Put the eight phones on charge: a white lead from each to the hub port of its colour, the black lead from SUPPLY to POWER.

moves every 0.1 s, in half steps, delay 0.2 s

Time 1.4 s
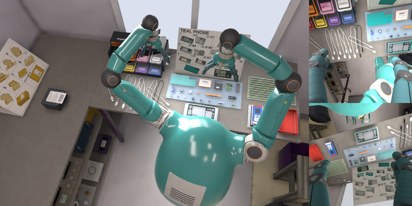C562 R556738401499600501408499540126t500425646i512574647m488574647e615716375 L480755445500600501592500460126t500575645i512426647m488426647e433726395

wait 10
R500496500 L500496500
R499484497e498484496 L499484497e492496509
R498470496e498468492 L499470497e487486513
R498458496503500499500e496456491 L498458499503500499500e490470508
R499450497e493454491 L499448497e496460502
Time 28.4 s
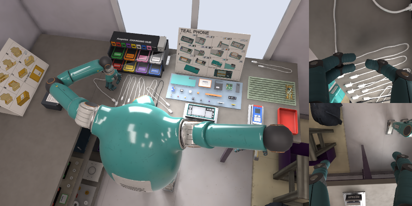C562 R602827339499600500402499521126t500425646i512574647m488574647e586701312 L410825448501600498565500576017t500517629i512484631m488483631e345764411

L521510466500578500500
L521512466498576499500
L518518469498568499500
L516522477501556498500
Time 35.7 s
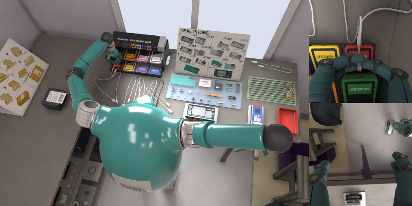C562 R602827339499600500402499521126t500425646i512574647m488574647e586701312 L404822493496600500403496526000t500509630i512501628m488487633e368768429

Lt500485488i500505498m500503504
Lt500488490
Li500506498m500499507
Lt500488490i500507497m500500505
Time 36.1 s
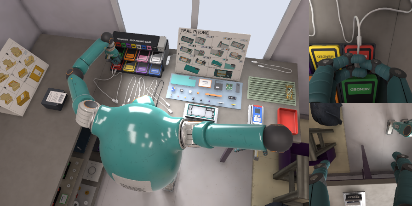C562 R602827339499600501402499521126t500425646i512574647m488574647e586701312 L404822493496600500403496526000t500506630i512501627m488504620e368768429

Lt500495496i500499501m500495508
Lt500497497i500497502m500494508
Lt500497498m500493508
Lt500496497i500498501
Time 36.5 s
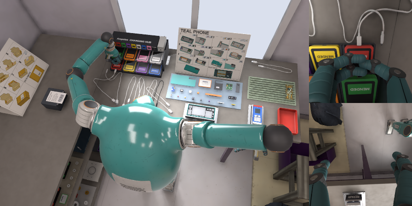C562 R602827339499600501402499521126t500425646i512574647m488574647e586701312 L404822493496600500403496526000t500506630i512501628m488505622e368768429

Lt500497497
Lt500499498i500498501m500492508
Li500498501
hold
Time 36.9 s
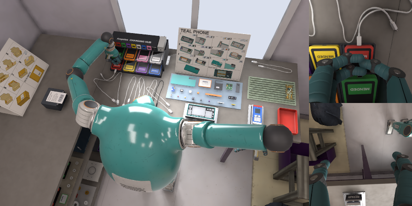C562 R602827339499600500402499521126t500425646i512574647m488574647e586701312 L404822493496600500403496526000t500506631i512499629m488504623e368768429

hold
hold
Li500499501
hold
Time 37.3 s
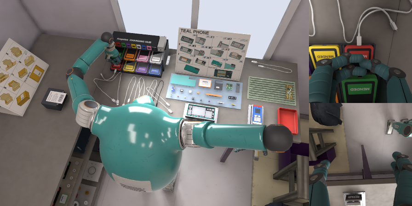C562 R602827339499600500402499521126t500425646i512574647m488574647e586701312 L404822493496600500403496526000t500506631i512498629m488504623e368768429

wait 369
L491500495500512500500t500499498i500499501m500492507
L485498491500526500500t500503498i500495501m500488508
L479494485498542499500t500508498i500490501m500484508
L474494482498556499500t500510499i500488501m500482508
L473496484499564497500t500509500
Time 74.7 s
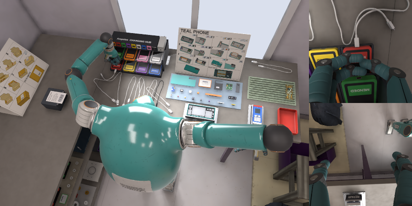C562 R602827339499600500402499521126t500425646i512574647m488574647e586701312 L403822492496600501406496535000t500507631i512497630m488504623e366767428

L473498484499568497500t500505500m500491502
L473498486498572499500t500502499
L473500486498572499500i500499500
L475502487499572497500
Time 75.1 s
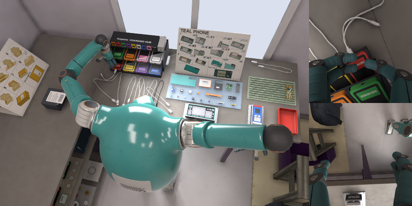C562 R602827339499600501402499521126t500425646i512574647m488574647e586701312 L397821488498600502432497573013t500517630i512485631m488487631e359765424

L477502488498572499500
L476504490498572499500
L476506490498572499500
L476506490498572499500
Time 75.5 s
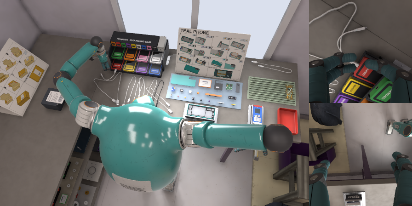C562 R602827339499600501402499521126t500425646i512574647m488574647e586701312 L391821485499600502480498598015t500517629i512485631m488484631e353763420

L476508493500572500500
L475510492500572500500
L473512491498570499500
L473514491498570499500
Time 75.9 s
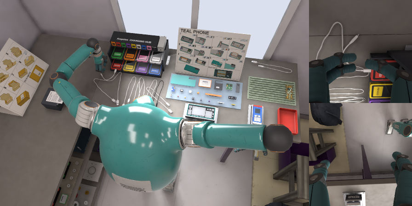C562 R602827339499600501402499521126t500425646i512574647m488574647e586701312 L386822483500600501534499594016t500517629i512485631m488484631e350761417

L473520491498568499500
L476526493500558500500
L481532493500542500500
L489534496500524500500
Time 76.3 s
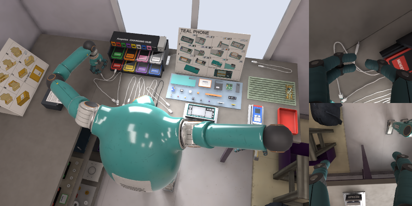C562 R602827339499600501402499521126t500425646i512574647m488574647e586701312 L380826481501600500577499564016t500517629i512485631m488484631e347760415

L497532498
L500520500
hold
hold
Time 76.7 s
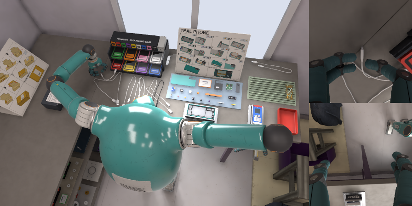C562 R602827339499600500402499521126t500425646i512574647m488574647e586701312 L377833480500600500588500547016t500517629i512485631m488484631e346763413

L505516499499496502500
L508532498499492502500
L507538497500492500500
L503532499500494500500
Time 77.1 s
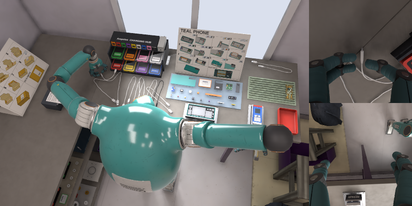C562 R602827339499600501402499521126t500425646i512574647m488574647e586701312 L378835480500600500588500548016t500517629i512485631m488484631e347764414

L501520498500496500500
hold
hold
Lt500494500i500505500m500505500
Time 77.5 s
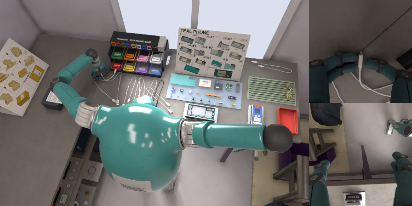C562 R602827339499600500402499521126t500425646i512574647m488574647e586701312 L379841480500600500585500552015t500517629i512485631m488484631e348767414

hold
L499500502i500505500m500505500
Lt500496500i500505500m500505500
Li500505500m500505500
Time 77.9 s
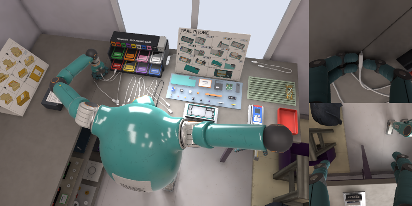C562 R602827339499600500402499521126t500425646i512574647m488574647e586701312 L379841480500600500585500552007t500512629i512488631m488488631e348767414

Lt500502500i500501500m500505500
Lt500497498i500504498m500504498
L500502500t500491494i500508495m500507495
Lt500486491i500511493m500510493
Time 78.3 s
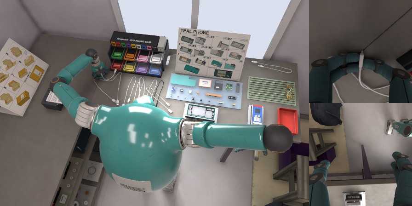C562 R602827339499600500402499521126t500425646i512574647m488574647e586701312 L378841480500600500585500552004t500512630i512491631m488492631e348767414

Li500510494m500509494
Lt500488493
hold
hold
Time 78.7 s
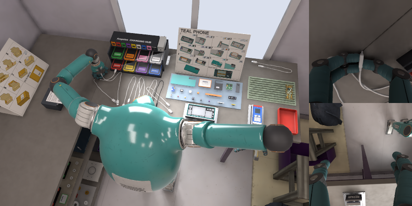C562 R602827339499600500402499521126t500425646i512574647m488574647e586701312 L378841480500600500585500552001t500510628i512492630m488493630e348767414

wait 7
L500494500
L500482500
L500474500
L500476500
L500484500
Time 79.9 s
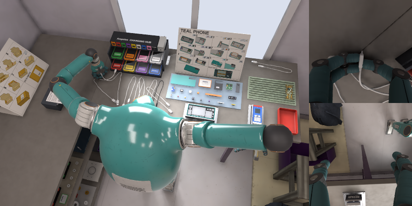C562 R602827339499600500402499521126t500425646i512574647m488574647e586701312 L379839480500600500585500552001t500510628i512492630m488493630e348766414

L500492500
hold
hold
hold
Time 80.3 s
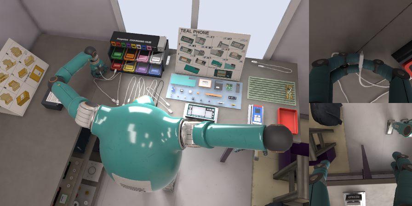C562 R602827339499600500402499521126t500425646i512574647m488574647e586701312 L378836480500600500585500552001t500510628i512492630m488493630e347764414

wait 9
R496482507t500508500i500492500m500492500 L503494499500486500500
R491460518t500512500i500488500m500488500 L504488498500472500500
R485434533501502503500t500511500i500489500m500489500 L505484496500462500500
R477416547501504505500t500509499i500490499m500490499 L506484494500454500500
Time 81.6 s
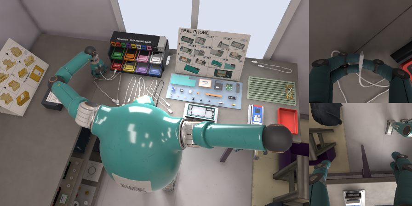C562 R602825340499600500402499521123t500429646i512569647m488569647e585700311 L379835480500600500581500558001t500510628i512492630m488493630e347764414

R461408561500506512500t500507500i500489500m500489500 L508480495500448500500
R447410573500510519500t500506500i500489500m500489500 L510478494500442500500
R435426582502512524500t500506500i500488500m500488500 L514476492499438502500
R423444587502514527500t500507500i500489498m500489498 L515476490499434502500
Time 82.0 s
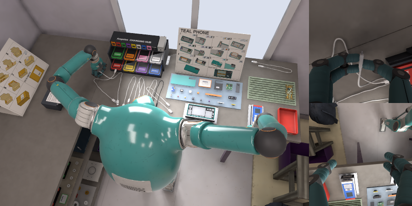C562 R595806351493600501403493524097t500441646i512555647m488555647e577693306 L380831479500600500555500583001t500510628i512492630m488493630e346763413

R413462590503516530500t500507499i500489493m500489493 L515476490500430500500
R408476592505518531500t500508500i500488488m500488488 L516476489500426500500
R404490590504518533500t500508498i500488486m500488486 L520476486493424500500
R403498589503518534500t500509495i500489490m500489490 L521478485485424498500
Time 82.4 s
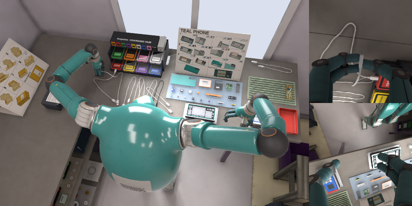C562 R577795371474596505410474535075t500449645i512541643m488541643e579696306 L384826476500600500507500600001t500510628i512492630m488493630e346761413

R401504588503520537500t500509492i500489495m500489495 L524480484476424493500
R399506584505522538500t500510488i500490498m500490498 L522480483470426487500
R396506577505522538500t500512488i500488499m500488499 L522482483468428479500
R393508574505522538500t500510492i500494500m500494500 L523484481470430473500e496518488
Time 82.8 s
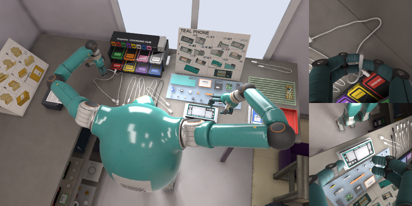C562 R554794390451586512426451546050t500460640i512527631m488527631e591708316 L389821473507599488452514587001t500510628i512492630m488493630e347761415

R390512572505522538500t500508496i500495500m500495500 L522484478469432465500
R388514571505522538500t500506499i500497500m500497500 L521486477471436459500
R387516565505522538500t500505500 L520488479477442453500
R385518560505524538500t500508500 L520488479482448452500
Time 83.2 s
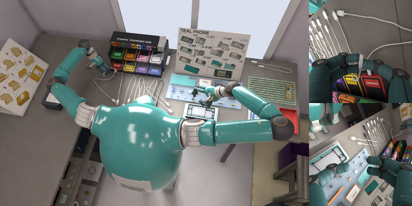C562 R530795407431568524451431554030t500472629i512519631m488519631e601725329 L395817468539589477424546546001t500510628i512492630m488493630e346765412

R387520556505522535500t500506500 L520488479486456450500
R395518551504520533500t500505500 L518488481489464452500
R418514540503516525500t500501499i500499499m500499499 L514492488495476462500
R443510524503510518500t500501500i500501500m500501500 L510494492498490476500
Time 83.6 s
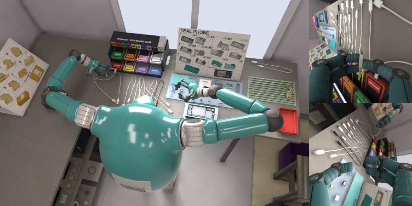C562 R505798421420546538481420558020t500479630i512517631m488517631e603746346 L400813464575565487436576511001t500510628i512492630m488493630e339769400

R457508517502508513500t500501499i500499499m500499499 L507496492499496483500
R465508516501506510500t500504498i500497499m500497499 L506498494499498483500
R465508519502506508500t500501500i500500501m500500501 L506498494499498483500
R465510516501506510500i500501501m500501501 L507498492499498483500
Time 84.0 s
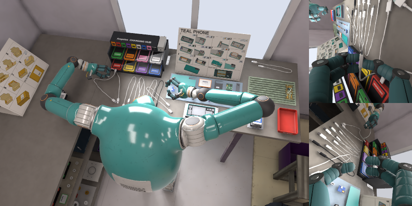C562 R492800426417534545497418557019t500481629i512517630m488517630e599748364 L402812462587550493451587504001t500510628i512492630m488493630e337774393

R452508522502510513500 L509496493499498478500
R419514538502514520500t500500501 L513496489498498468500
R389518550502516527500 L514494488498498461500
R377522554501516529500 L514494488499498460500e524556484
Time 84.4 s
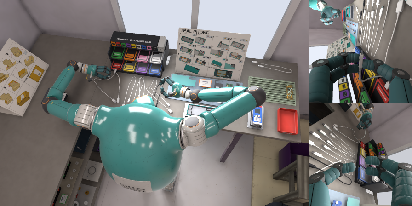C562 R482801431417526550508417556018t500482629i512517631m488517631e592749377 L404811460593535494465594502001t500510628i512492630m488493630e338779391

R377518554502516527500 L514492488498500464500e526552488
R378518555503514523500 L513494489497500470500
R378516555502512520500 L510494492499500478500
R385516552501508514500 L505498496500500488500
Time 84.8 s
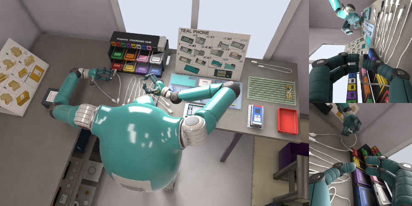C562 R455805444420508560531421552018t500482630i512517631m488517631e572768397 L407808458600508494492600500001t500510628i512492630m488493630e342790388

R394514549502506508500
R409510543 L500500500
R429510532
R451506524
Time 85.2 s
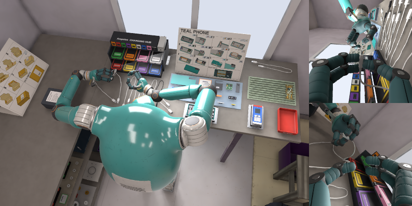C562 R430808455423500564541423549018t500482630i512517631m488517631e547782404 L408808457600500494500600500001t500510628i512492630m488493630e344794387

R469504517
R486502508
hold
hold
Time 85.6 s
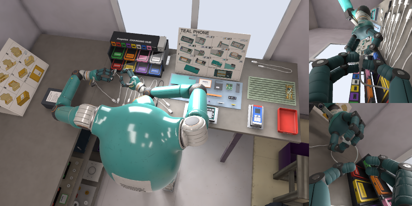C562 R421810460423500564541423549018t500482630i512517631m488517631e534784406 L408808457600500494500600500001t500510628i512492630m488493630e344794387

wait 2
R490500508504492500500
R478500517510482499500e482498503
R472504523514474499500e469480512
R470504524518468497500e455458524
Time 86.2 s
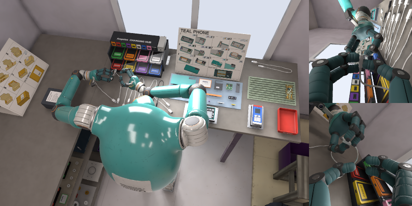C562 R420810461422499562540423549018t500482630i512517631m488517631e533785406 L408808457600500494500600500001t500510628i512492630m488493630e344794387

R470506524518466497500
R465504523518464497500
R462502521516466496500
R463498515511478497500
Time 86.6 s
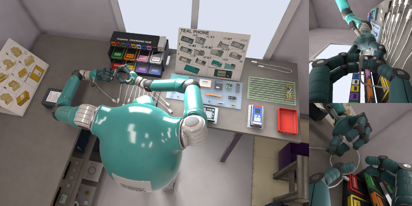C562 R413810466410493543528416546018t500482630i512517631m488517631e524778410 L408808457600500494500600500001t500510628i512492630m488493630e345794387

R471498510
R484498507
R495500504500500500500
hold
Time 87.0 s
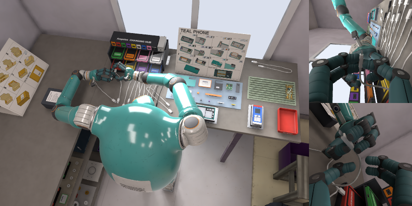C562 R405810469404492526519411542018t500482630i512517631m488517631e507774411 L408808457600500494500600500001t500510628i512492630m488493630e345794387

hold
R503500499t500503500i500497500m500497500
R505500499t500505500i500495500m500495500
Rt500505500i500495500m500495500
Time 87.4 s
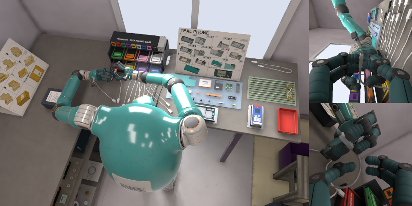C562 R404810469404492526519411542018t500482630i512517631m488517631e505774410 L408808457600500494500600500001t500510628i512492630m488493630e345794387

Rt500504500i500495500m500495500
Rt500503500i500495500m500495500
Rt500503500i500495500m500495500
Rt500504500i500495500m500495500
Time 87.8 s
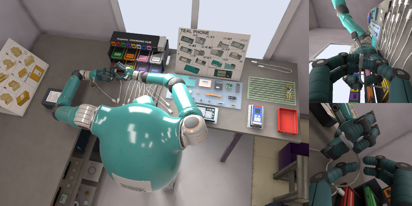C562 R405810469404492526519411542008t500487630i512512631m488512631e506774410 L408808457600500494500600500001t500510628i512492630m488493630e345794387

Rt500504500i500495500m500495500
Rt500504500i500495500m500495500
Rt500505499i500494499m500494499
Rt500505499i500494499m500494499
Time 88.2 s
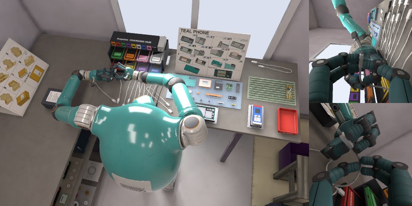C562 R405810469404492526519411542000t500491630i512507631m488506631e506774410 L408808457600500494500600500001t500510628i512492630m488493630e345794387

Rt500502498i500497498m500497498
Rt500505496i500495497m500496497
Rt500507495i500494496m500494496
hold
Ri500494496
Lt500489493i500510495m500509495
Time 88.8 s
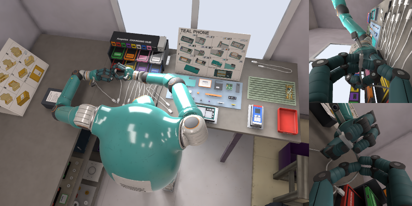C562 R405810469404492526519411542000t500492630i512504632m488504631e506774410 L408808457600500494500600500001t500510628i512492630m488493630e345794387

Lt500494496i500505497m500504497
Lt500503499i500496499m500495499
Lt500509501i500490500m500489501
Lt500510501i500489500m500489501
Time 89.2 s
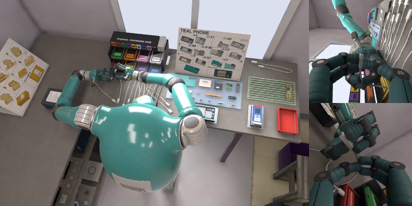C562 R405810469404492526519411542000t500493630i512504631m488503631e506774410 L408808457600500494500600500001t500510629i512492630m488492630e345794387

Lt500509501i500491501
Lt500504501i500496501
Lt500501500m500499500
hold
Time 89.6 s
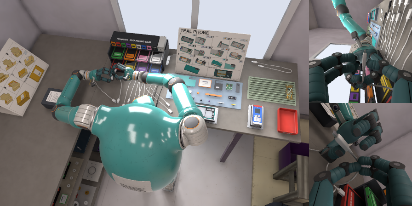C562 R405810469404492526519411542000t500493630i512504631m488503631e506774410 L408808457600500494500600500022t500520629i512481630m488482630e345794387

Lt500499500i500501500
hold
hold
hold
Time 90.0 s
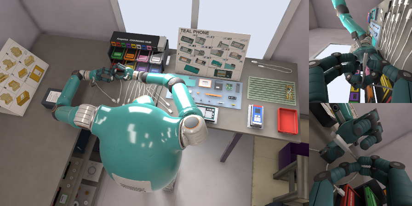C562 R405810469404492526519411542000t500493630i512504631m488503631e506774410 L408808457600500494500600500022t500520629i512481631m488481631e345794387

L495500501
L488500500499500502500
L484498500501500505500
L481498500503500511500
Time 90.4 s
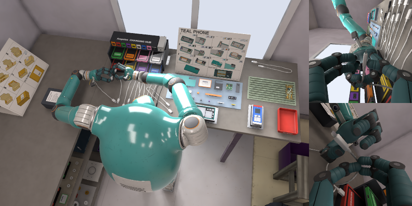C562 R405810469404492526519411542000t500493630i512504631m488503631e506774410 L407808457600500494500600500022t500520630i512481631m488481631e345794387

L480498502509502520500
L480496502519504530500
L480492502538508537500
L480488502557514541500
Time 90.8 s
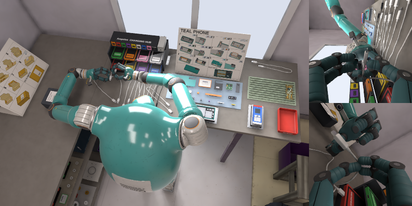C562 R405810469404492526519411542000t500493630i512504631m488503631e506774410 L403808457599512493489599505022t500520630i512481631m488481631e342790387

L481484500566522542500
L483480501568532546500
L487476502571542549500
L495472501571550549500
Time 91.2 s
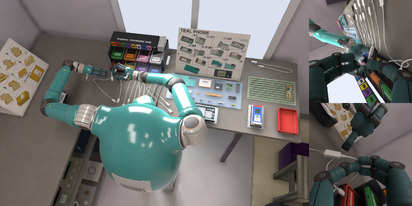C562 R405810469404492526519411542000t500493630i512504631m488503631e506774410 L399806457589545494464580549022t500520630i512481631m488481631e335779387

L500470500569560548500e496452523
L503470499564568550500e502456532
L504470500556576550500e510458541
L506472501548582548500
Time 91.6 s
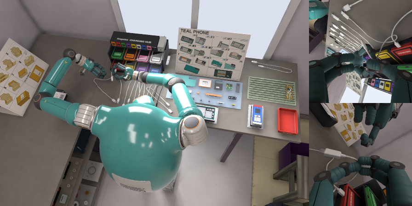C562 R405810469404492526519411542000t500493630i512504631m488503631e506774410 L397800457563578495474527593022t500520630i512481631m488481631e333767390

L511472502541586545500
L516480500532588545500
L521484501525590540500
L525490501516590535500e534472556
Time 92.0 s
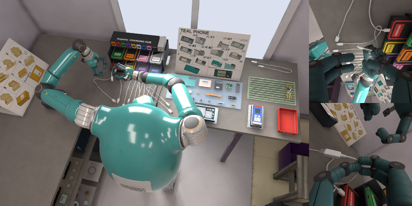C562 R405810469404492526519411542000t500493630i512504631m488503631e506774410 L398795457528596498533493594022t500520630i512481631m488481631e336758400

R500500500 L526496499510586527500e527460544
L522500499505582519500e523464532
L519504500504578509500e515476518
L516506500502572501500
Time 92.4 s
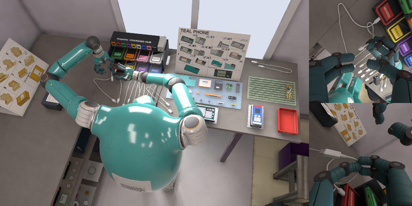C562 R405810469404492526519411542000t500493630i512504631m488503631e506774410 L403793458502600499585498552022t500520630i512481631m488481631e343752412

L514508499498564499500
L513506501498554499500
L509502501500532500500
hold
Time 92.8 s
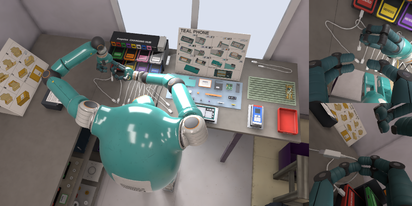C562 R405810469404492526519411542000t500493630i512504631m488503631e506774410 L406795458499600500600501503022t500520630i512481631m488481631e346750415

hold
hold
R500500500493500500500 L495502485502498501500
R500500500484498500500 L490504471505498503500
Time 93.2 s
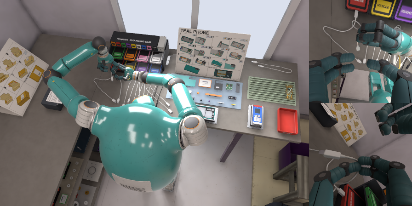C562 R405810469404492526519411542000t500493630i512504631m488503631e506774410 L407795458499600500600501493022t500520630i512481631m488481631e347751416

R500498500474496501500 L487508455508496507500
R500498500464496502500 L487516448510494511500
R500498500457494502500 L492532455512494512500
R500496500452494502500 L497548470512492512500
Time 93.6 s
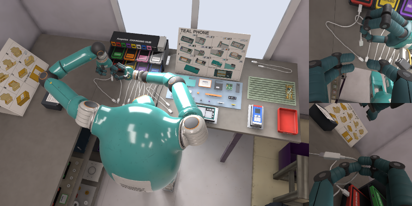C562 R405810469403495525518419556000t500493630i512504631m488503631e507772411 L405796450495600505600505496022t500520630i512481631m488481631e344749412

R500498500454494503500 L503552490512492512500
R502498501460494501500 L509548508510494511500
R502498501469496500500 L511530521507496509500
R500498500478498501500 L510514522504498505500
